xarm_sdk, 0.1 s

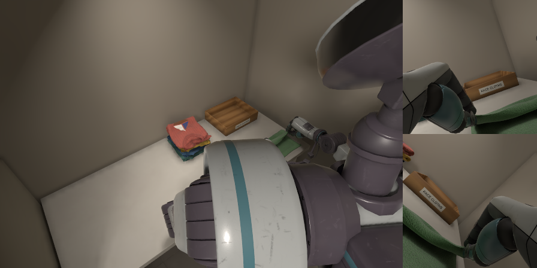R 748 -251 845, 63 9 -77, 66 46 59, 0, tips 21 49 154, 25 66 155, 9 56 79. L 627 -68 842, 64 8 -76, -65 -46 -60, 0, tips 20 -47 154, 26 -63 155, 9 -56 79. Base. Camera -158 256 1701, 73 -4 -68, -7 -100 -2
right.set_servo_cartesian([748.0, -251.0, 845.2, 142.7, 13.3, 114.8])
right.set_gripper_position(0)
right.move_thumb(21.2, 48.9, 153.6)
right.move_index(25.3, 65.7, 155.4)
right.move_middle(8.9, 56.0, 78.5)
left.set_servo_cartesian([627.1, -68.5, 842.0, -141.8, -14.4, -65.6])
left.set_gripper_position(0)
left.move_thumb(19.9, -46.6, 154.0)
left.move_index(25.8, -63.1, 154.8)
left.move_middle(9.1, -56.0, 78.9)
base.move(0.0, 0.0, 0.0)

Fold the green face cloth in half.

right.set_servo_cartesian([738.1, -258.5, 830.4, 139.0, 12.7, 114.0])
right.move_thumb(24.5, 75.9, 142.4)
right.move_index(30.7, 36.7, 142.5)
right.move_middle(8.9, 55.5, 78.1)
left.set_servo_cartesian([617.3, -75.5, 827.1, -138.4, -13.7, -66.5])
left.move_thumb(24.0, -76.4, 142.4)
left.move_index(29.8, -37.0, 143.4)
left.move_middle(9.2, -56.1, 78.9)
base.move(-0.1, 0.0, 0.0)
